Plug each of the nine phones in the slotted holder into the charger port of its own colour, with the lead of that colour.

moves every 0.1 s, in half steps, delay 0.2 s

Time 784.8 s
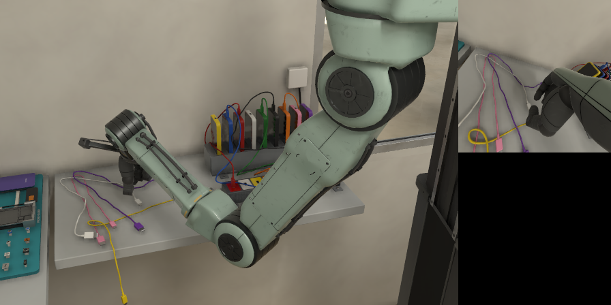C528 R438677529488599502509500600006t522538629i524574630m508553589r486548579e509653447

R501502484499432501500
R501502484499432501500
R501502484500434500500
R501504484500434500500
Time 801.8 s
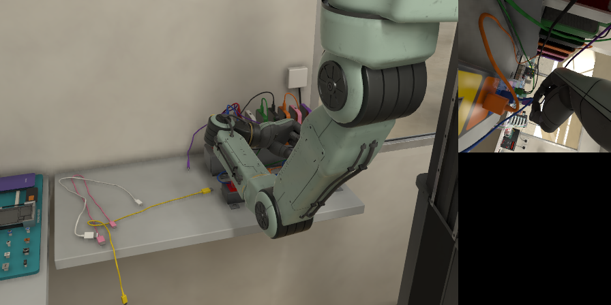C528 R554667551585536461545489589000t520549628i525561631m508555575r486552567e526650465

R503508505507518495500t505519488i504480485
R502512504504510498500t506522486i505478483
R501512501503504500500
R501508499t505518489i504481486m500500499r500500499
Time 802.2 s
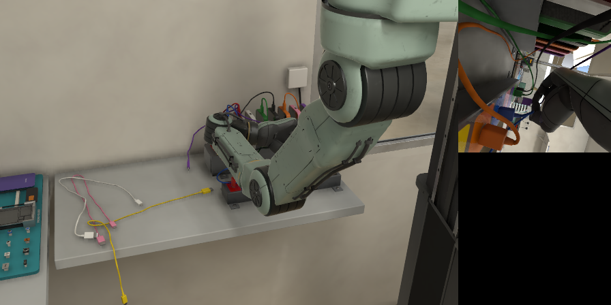C528 R554668552579535451558482580000t521549628i526561631m508555575r486552567e524643475

Rt504514492i503485490
Rt504513492
Rm500500501
Rr500500501
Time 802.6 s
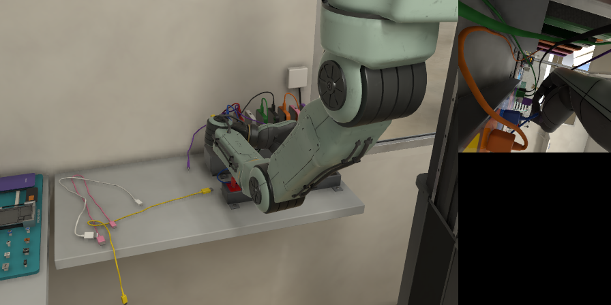C528 R554669552579536450558481579000t520549628i525561631m508555574r486552566e524642476

R500500500
hold
R500502500
R497508500500502497500
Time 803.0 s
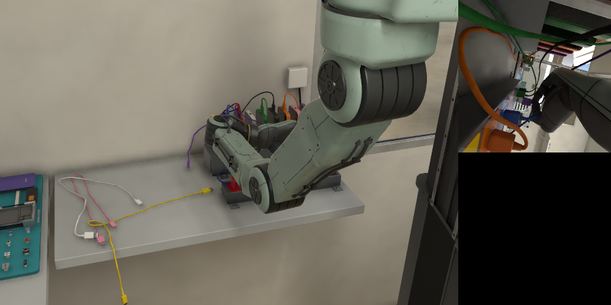C528 R554670552579536450558481579000t520549628i525561631m508555575r486552567e524642476

R497514500500504494500
R497514500501502496500
R500512500
R500508500
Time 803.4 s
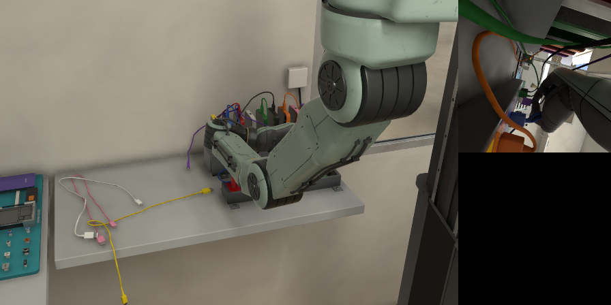C528 R554672552579534449559480578000t520549628i525561631m508555575r486552567e523641477

R500508500t504515491i503484489
R497512500t505518489i504482486
R496512499t506521487i505479484
R496512499499500499500t506523484i505477481
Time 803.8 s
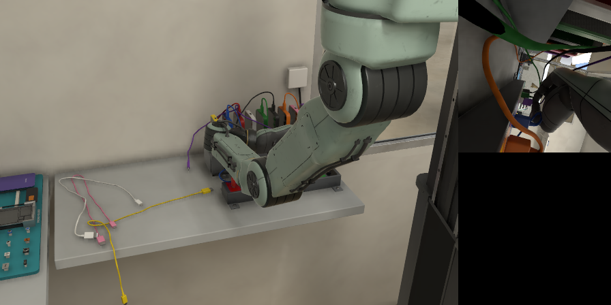C528 R553673553579534449559479578000t520549628i526561631m508555575r486552567e522640478

Rt507526482i506475479
Rt507528479i507472476
hold
hold
R496510499
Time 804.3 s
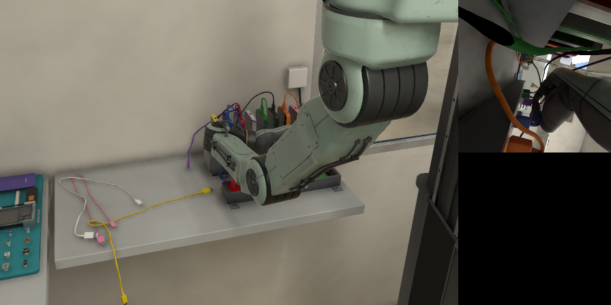C528 R553673553579534449559479578000t520550628i525562631m508555575r486552567e522639479

R494510498
R493512496
hold
R496512499
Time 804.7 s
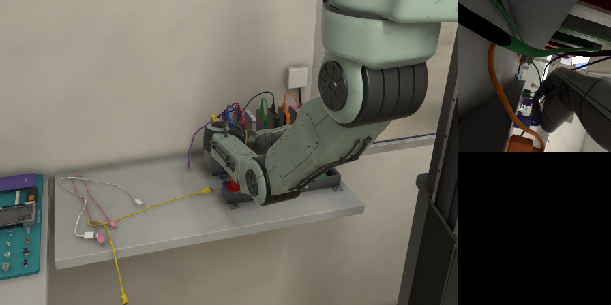C528 R553673553579534449559479578000t520550628i525562631m508555575r486552567e522640479

hold
hold
R499518499
R496524499
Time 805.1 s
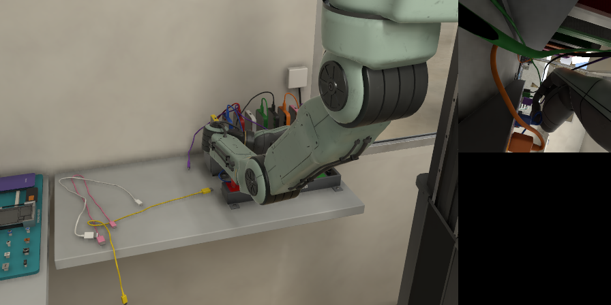C528 R552673552579534449559479577000t520550628i525562631m508555575r486552567e521639479

R496528499
R499528499
R500528497
hold
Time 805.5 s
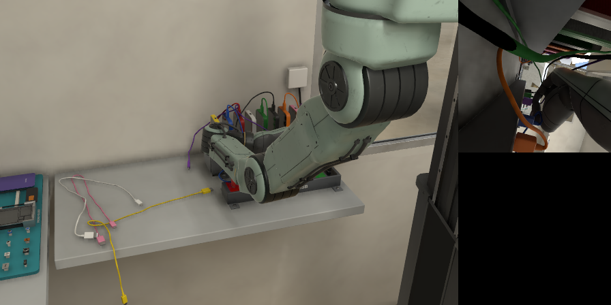C528 R552674552579534449559478577000t520550628i525562631m508555575r486552567e521639480

hold
R503516497498502496500t507524482i507474479m500499502r500499501
R503504497501504493500t504511491i503488489m500500502r500498505
R501500499t503494499i500505498m500499507r500498507
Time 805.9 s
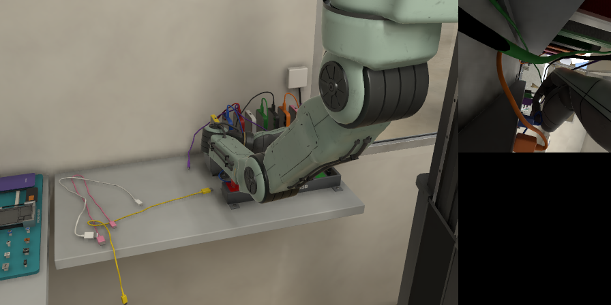C528 R552675553579535450559478578000t520551628i525563631m508555575r486552567e521639480

R501498499t502488501i498512500m500499508r501496509
R500496497t503487502i498513501m499500509r500498508
R499492499t503488502i498512502m499501511
R496484499t502491502i499505501m499500507
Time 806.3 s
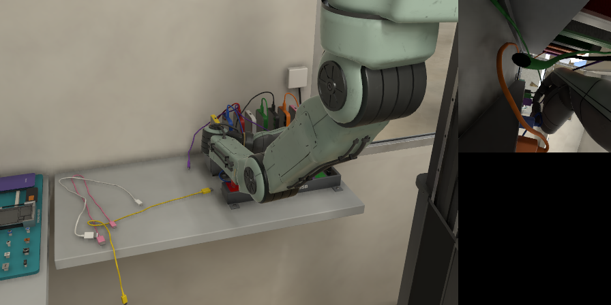C528 R552674553579534449560476577000t521547627i525566629m508553581r486549574e521639480

R494474498t501493501i500501500m500501508
R493456499i500499500m500501506
R492438500t500501500i500499500m500501505
R483424498501496499500t499504500
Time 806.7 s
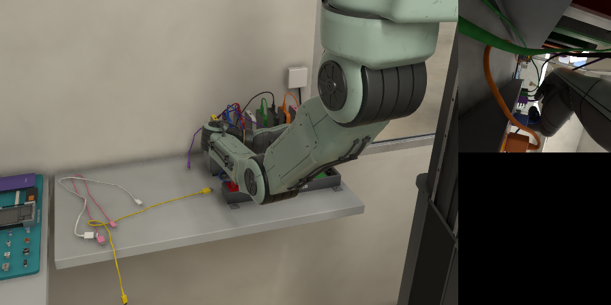C528 R551671552579533448560477577010t523535629i524576631m507552591r486548579e521639479

R472432489499490499500t499505499m500499499
R449444482496480496500i500499500m500499498
R426460477493470496500m500499497
R406482470493460496500t500501500m500499497
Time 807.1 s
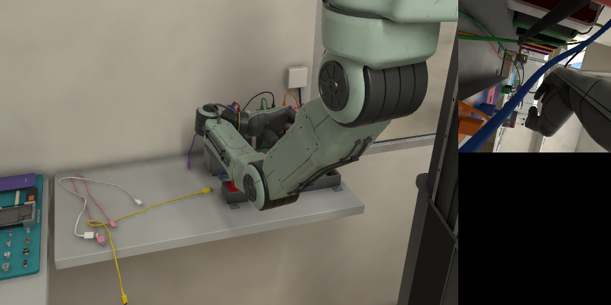C528 R548657551581533451557476579008t523537629i524575631m508553595r486548579e520642476

R393500467491454495500m500499497
R389514465490452494500m500500498
R390524467491450495500
R396538469491450495500m500501499
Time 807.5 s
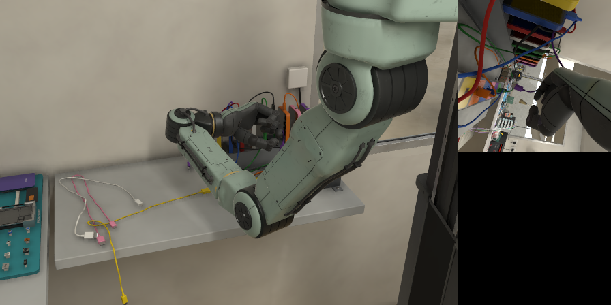C528 R528652547593529475531480593005t522539628i524574631m508552592r486548579e516649462

R405550472490452496500
R422558476491460498500
R441560482494468498500
R464556489496476499500
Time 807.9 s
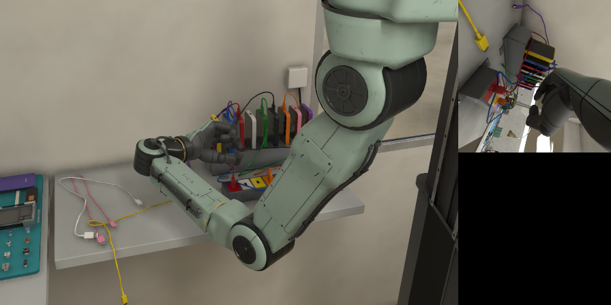C528 R505659541596525510493486599005t522539629i524574631m508552590r486548579e515655447

R480546496497486500500
R491532498
R500518500499498501500
hold
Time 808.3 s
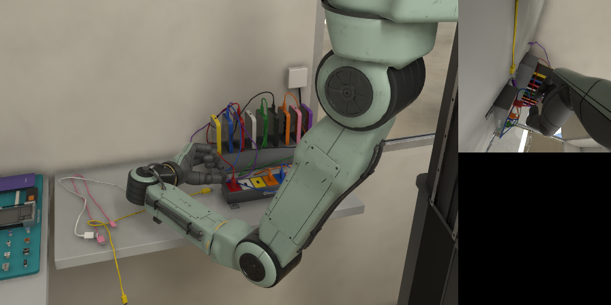C528 R496670539593523527475490596005t522539629i524574631m508553590r486548579e517658440

hold
hold
R499500501501502499500t500498500i500502500
R496496504501504499500t500497500i500503500
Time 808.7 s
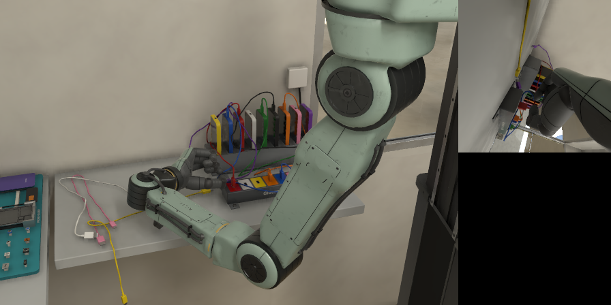C528 R496673539593524527474490596005t522539629i524574631m508553590r486548579e518658440

R495484503503506503500
R496472502505510512500
R496460502510516522500
R495450503513522530500
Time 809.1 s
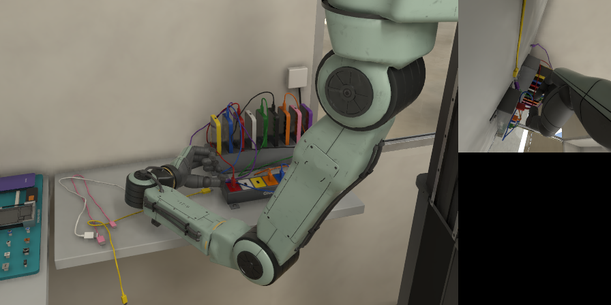C528 R495671540594524525477489597009t522536628i524576631m508553590r486548579e516657442

R499448504515528537500
R505450510518534543500
R512454513521536546500
R518458516520536547500
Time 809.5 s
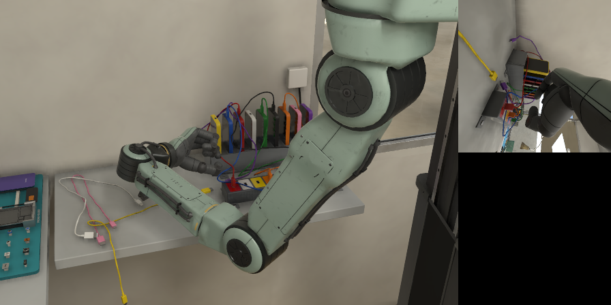C528 R494662540589543513497477597009t522536628i524577631m508553590r486548579e511653447

R525462520520534547500
R533466524520534547500
R537472525520536547500
R538478526520536547500
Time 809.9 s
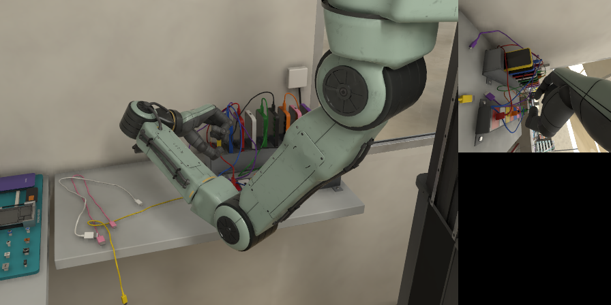C528 R497654543570572500533467589009t522536629i524577631m508553590r486548579e507648456

R541484529521536546500
R534492522516526536500
R518498510508512518500
hold
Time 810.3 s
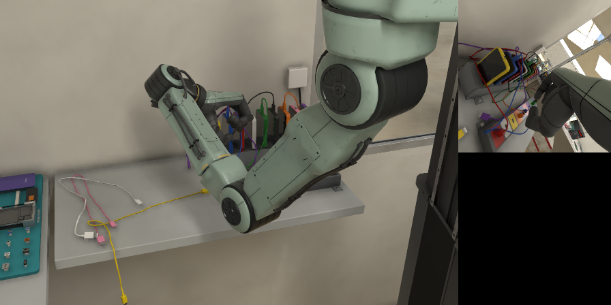C528 R505650549539592499567473570009t522536629i524577631m508553590r486548579e510645465

hold
R504502501502500504500
R514504505505500512500
R523506507508498524500
